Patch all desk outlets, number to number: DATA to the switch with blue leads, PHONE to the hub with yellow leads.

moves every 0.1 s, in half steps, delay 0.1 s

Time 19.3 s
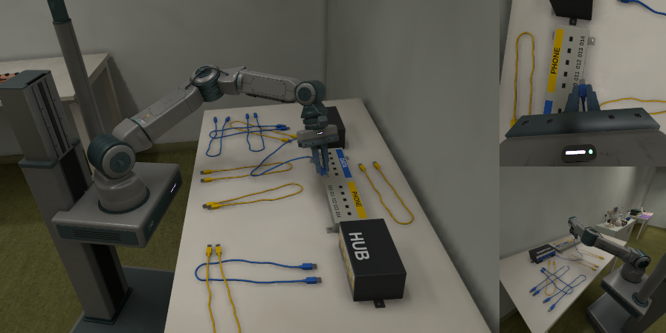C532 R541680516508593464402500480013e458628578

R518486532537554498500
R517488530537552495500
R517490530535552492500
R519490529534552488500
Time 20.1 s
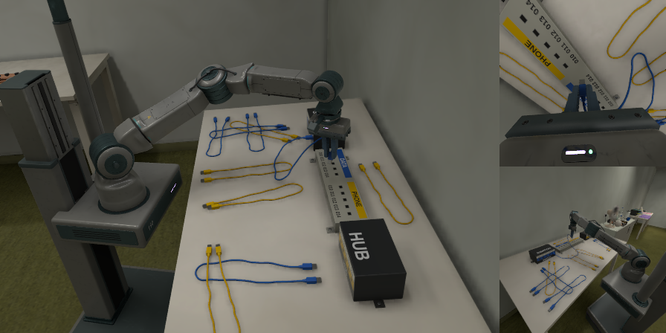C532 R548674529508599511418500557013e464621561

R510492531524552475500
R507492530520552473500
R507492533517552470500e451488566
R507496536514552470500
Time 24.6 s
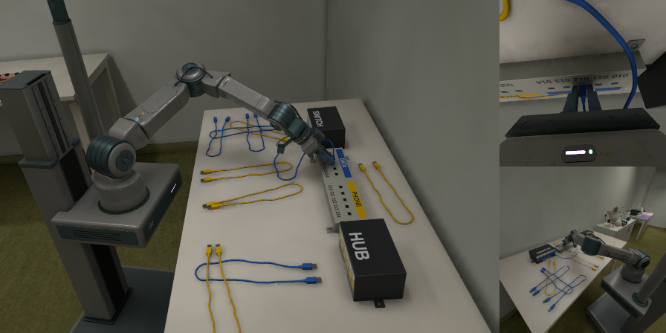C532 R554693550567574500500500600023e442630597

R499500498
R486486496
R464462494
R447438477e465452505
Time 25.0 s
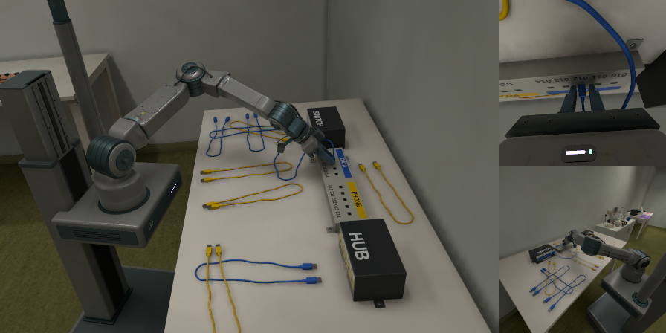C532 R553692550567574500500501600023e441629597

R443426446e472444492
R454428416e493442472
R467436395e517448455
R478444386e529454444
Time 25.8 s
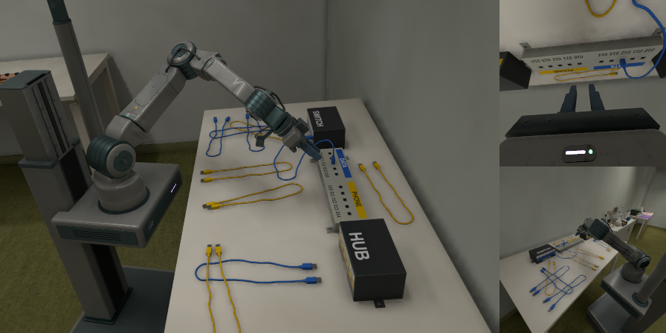C532 R538666516567574500499500600023e442609583

R498488478500500500500e508494485
hold
hold
R500502500
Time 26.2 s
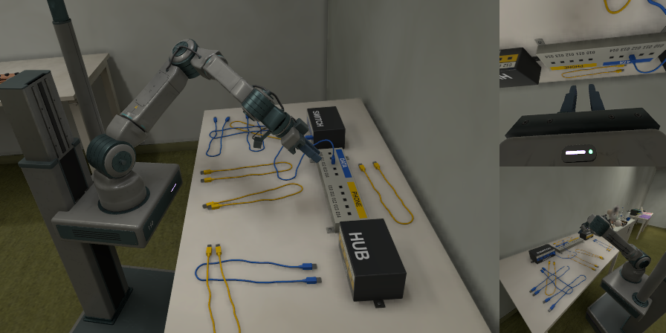C532 R537663510567574500499500600023e444606579

hold
R499500498
R500500497
hold
R502502499
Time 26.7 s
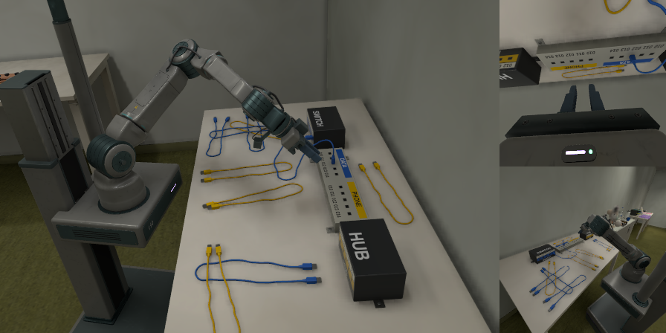C532 R537663509567574500499500600023e445607579

hold
hold
hold
R502500496
R504502486499500498500
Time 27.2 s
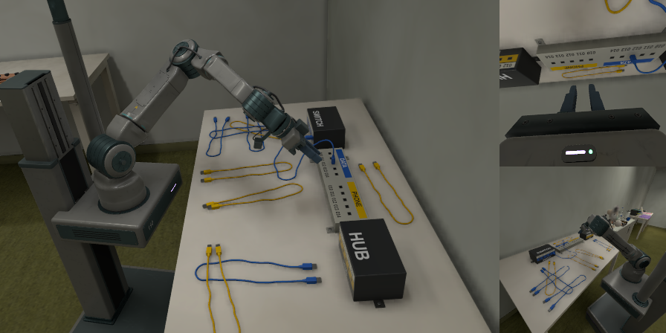C532 R537663509567574500499500600023e445607578

R508506472495502497500e508498485
R513510456492504494500e512496477
R517510442488504492500e517494468
R520512427484506490500e524492460
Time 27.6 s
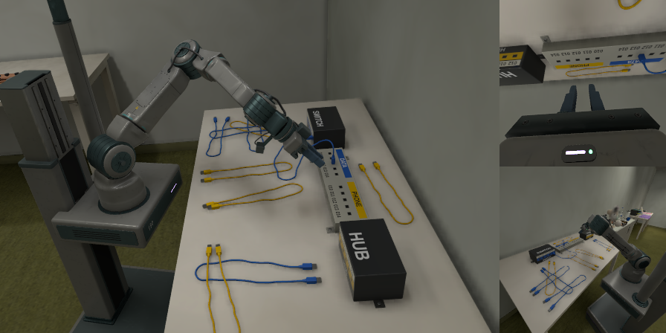C532 R539664504569572497501504600023e447606575

R518516412481506490500e526490453
R515520399480510491500e528492443
R508520387478514492500e524490436
R500520378475516495500e524488428
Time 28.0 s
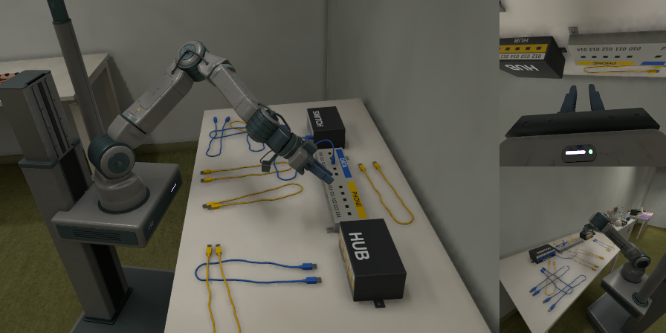C532 R543668485573566484507517598023e452605565

R490524368473520496500e521486422
R480526363474522500500e519486417
R469528365475524505500e512486412
R458532371476526509500e506484410
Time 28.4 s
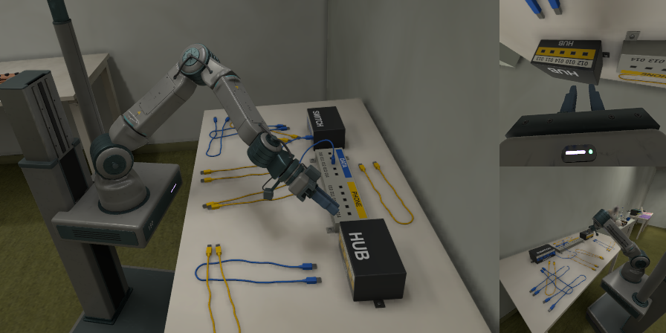C532 R541673457571559462520534592023e457602548

R451534382480528514500e500484409
R445538400487528516500e494484411
R445542421495524519500e488484416
R447544443504520523500e485484422
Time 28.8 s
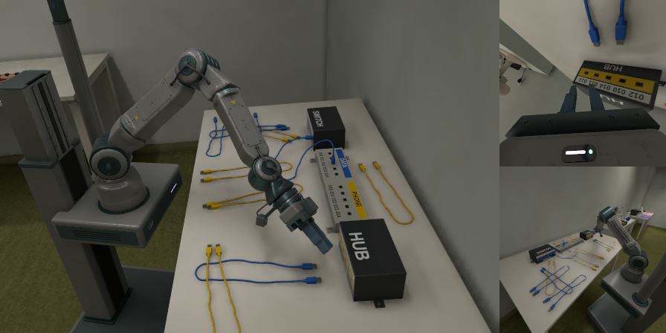C532 R532681432556558441534549580023e457599528

R452542461509516524500e480484426
R456542482516512523500e474484431
R463538499524506522500e469484435
R472534516529500520500e467484439
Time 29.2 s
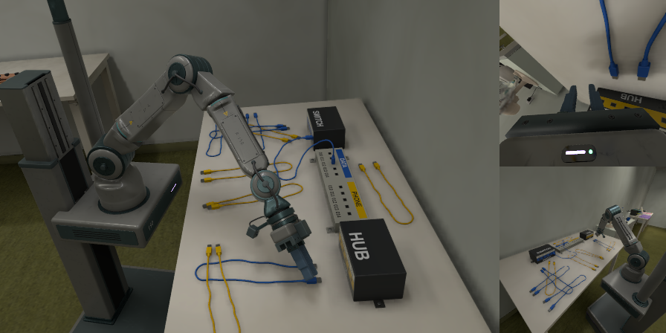C532 R521690422538570439536550579023e453596512

R482524528531494516500e467484444
R491516536533490512500e466486450
R499506543533486509500e467488454
R504496546532482504500e467488460
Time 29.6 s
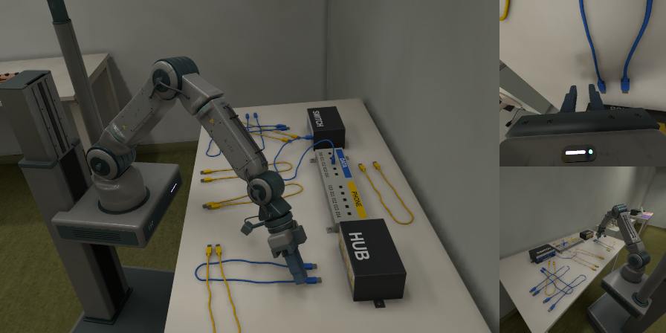C532 R517696428530586458528534590023e447592501

R510486546530480499500e468488464
R513480544527480495500e470490470
R515478540523482494500e474492475
R514476535518484493500e478492479
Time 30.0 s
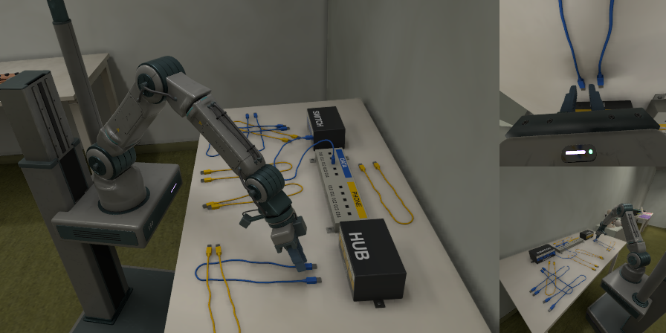C532 R518693438534592482515513598023e440590493

R513478528515486493500e482494484
R509482521511488494500e487496487
R506488513507492496500e491498492
R502494506e496498495
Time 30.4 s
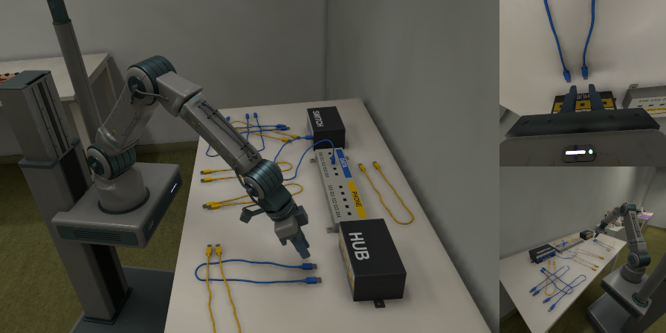C532 R521688444540592496505502600023e436589490

R501498502502498499500e499500498
hold
hold
hold
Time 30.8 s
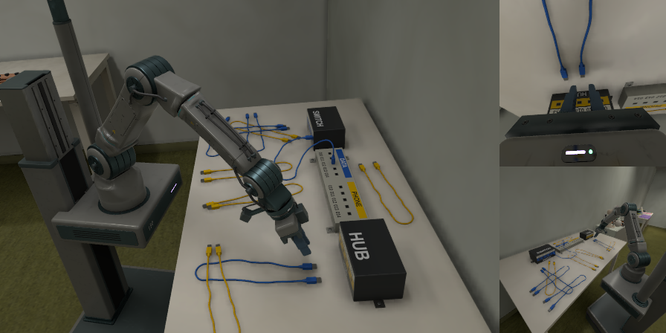C532 R522687445541591499503500600023e435588489

hold
hold
R500500503
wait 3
R500500500500500500507
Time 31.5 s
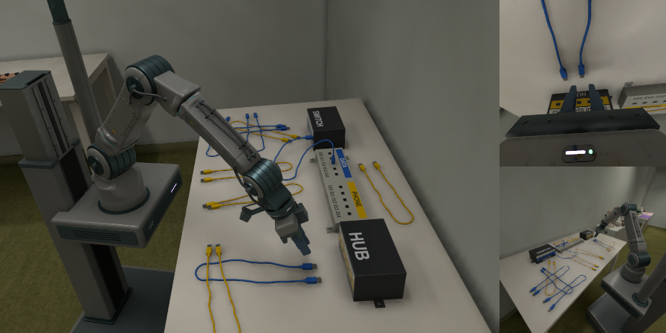C532 R521687445541591499503500600023e435588490

hold
hold
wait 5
R502522499500502500500
R502546499
